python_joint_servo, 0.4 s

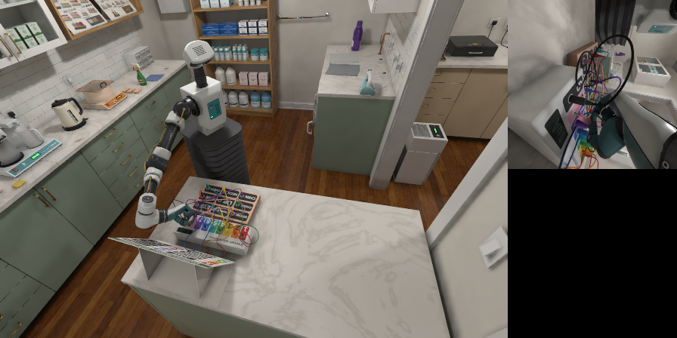R joints 35 55 56 108 -105 -151, 477 -481 974, 70 41 -59, -50 87 0, 0, tips 16 41 107, 20 56 109, 6 45 63, -10 43 56, -22 42 51. Torso joints 366. Base. Camera 1207 -683 1898, -57 46 -68, 69 72 -9
arm.servo_j([0.616, 0.968, 0.980, 1.884, -1.831, -2.638])
arm.gripper.move(0.000)
arm.move_thumb(0.016, 0.041, 0.107)
arm.move_index(0.020, 0.056, 0.109)
arm.move_middle(0.006, 0.045, 0.063)
arm.move_ring(-0.010, 0.043, 0.056)
arm.move_little(-0.022, 0.042, 0.051)
torso.move(0.366)
base.move(0.000, 0.000, 0.000)

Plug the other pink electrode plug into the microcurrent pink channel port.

arm.servo_j([0.514, 1.039, 0.949, 2.066, -1.791, -2.784])
arm.move_thumb(0.019, 0.054, 0.099)
arm.move_index(0.022, 0.042, 0.099)
arm.move_ring(-0.011, 0.043, 0.056)
arm.move_little(-0.021, 0.041, 0.052)
